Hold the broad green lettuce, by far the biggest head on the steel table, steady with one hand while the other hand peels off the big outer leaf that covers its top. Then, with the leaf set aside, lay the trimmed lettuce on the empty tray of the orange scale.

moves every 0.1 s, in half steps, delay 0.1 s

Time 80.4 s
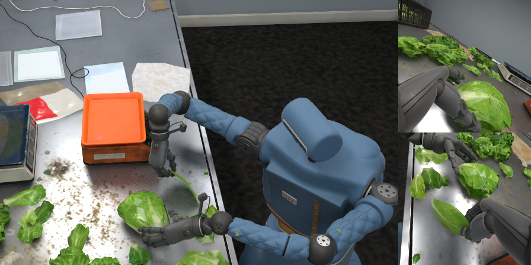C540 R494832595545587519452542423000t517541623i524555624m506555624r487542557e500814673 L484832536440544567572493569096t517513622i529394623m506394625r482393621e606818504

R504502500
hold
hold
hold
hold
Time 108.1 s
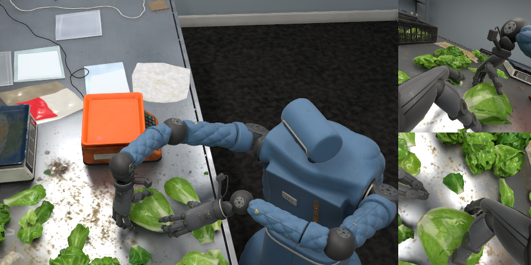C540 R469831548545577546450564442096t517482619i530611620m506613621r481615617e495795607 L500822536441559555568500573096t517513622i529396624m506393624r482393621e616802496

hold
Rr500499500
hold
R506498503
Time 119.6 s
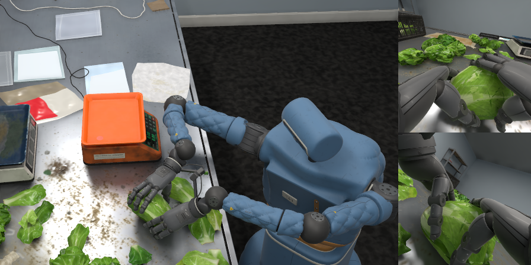C540 R479832552472587459444450434096t517468610i530619615m506617618r480625608e496814666 L488835543459575551573493568087t518505624i529394623m506409626r483405622e602805513

Rt500502501i501498501m499499500 Lm500504500r500501500
Rt500500499i500501500m500501500r500501500 Lm500504500r500501500
Rt500499498i500501499m500501499r500502499 Lt500499500m500504500
Rt500498499i500501499m500502499r500502498 Lt500498501m500504500r500501500
Rt500498499i500501499m500502498r500503497 Lm500504500
Rt500497497i501506494m500507493r500503497 Lt500497501m500504500
R502498500i501509491m500511490r500503498
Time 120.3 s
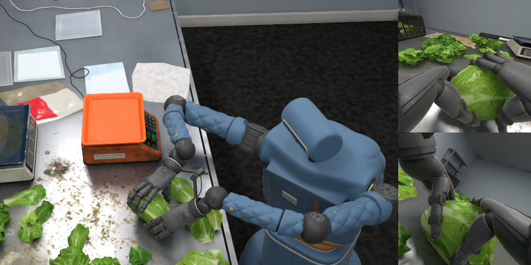C540 R479832552472587459444450434096t517465608i531622613m506620617r480627607e496814666 L488835542459575551573493568085t518506624i529393623m506416626r483406622e602805513

Rt500498498m500509493 Lt500500499
Ri500503497r500501499 Lt500501499
Ri500500501r500501499
R504494500
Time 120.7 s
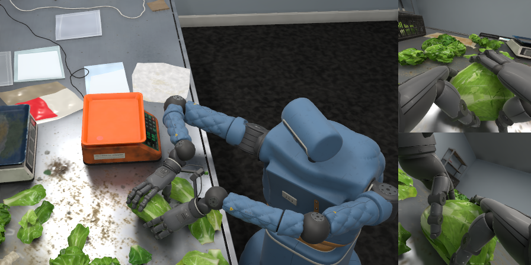C540 R479833552472586459443450434096t517463606i532631605m506631607r480630605e496814666 L488835542459575551573493568084t518506623i529394623m506417626r483406622e602805513

R504492502500500500500 Lt500498501
R503484504502500496500 Lt500499501
R503478506507500493500
R501476504513500490500t500499500 Lt501496501
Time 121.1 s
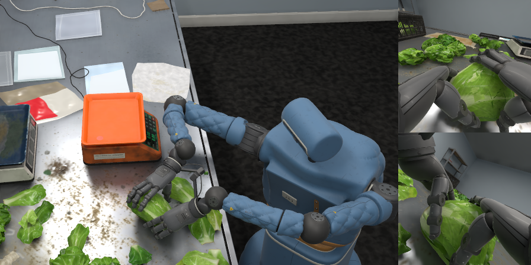C540 R479832553473587459443451434096t517463606i532630606m506631607r480630604e496814666 L488835543459575551573493568085t517507623i529394623m506418626r483406622e602805513

R500478502518500484500t499500500e490478470 Lt501495501
R498476498523500479500t499500500e487472460 Lt501497501m500502500e498500504
R496476498527500477500t500499499
R496476498527500477500
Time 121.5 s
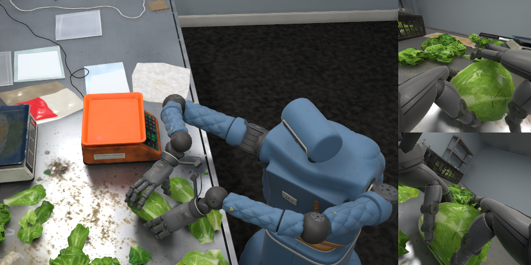C540 R479828554481593469439464430096t517463607i532630607m506631607r480631604e494809661 L488835543459575551573493568084t518507623i529394623m506418626r483406622e602805513

R494480497527500477500 Lt500501500
R493486493527500477500
R491488491525500475500
R491490491525500475500 Lt500501500
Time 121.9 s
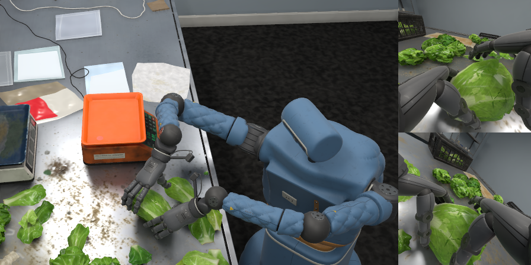C540 R478824553501600491435494425096t517463606i532630607m506631607r480631604e493801652 L488835543459575551573493568086t518509623i529394623m506419626r483406622e602804513

R491492491527500477500 Lm500502500
R491494491527502477500 Lt500501500
R491496493527502477500 Lt500501500m500502500
R493498493525500477500e499490427 Lm500502500
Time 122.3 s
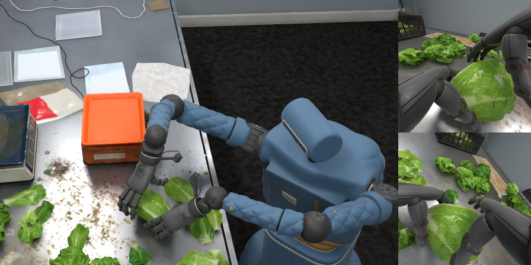C540 R476823552520597511436522426096t517463606i532630607m506631607r480631604e492794639 L488835543459575551573493568086t518510623i529394624m506420626r483406622e602804513

R493500493525500479500 Lt500501500r500501500
R493502493523500481500 Lm500502500
R495500493520500482500 Lm500503499
R497500496518500484500 Lt500501499
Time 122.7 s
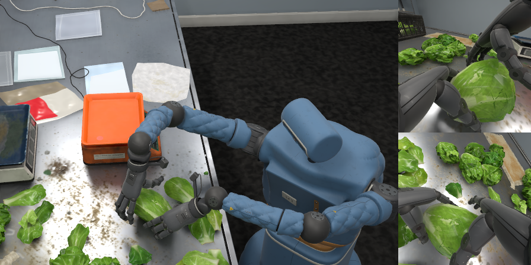C540 R474823551536589529442546433096t517463606i532630607m506631607r480631604e493791626 L488835543459575551573493568087t518512622i529394624m506421626r483407622e602804513

R499502496516500486500 Lt500499500
R500500498509500491500
R502498500504500499500 Lt501494502m500501500
Lt501492502
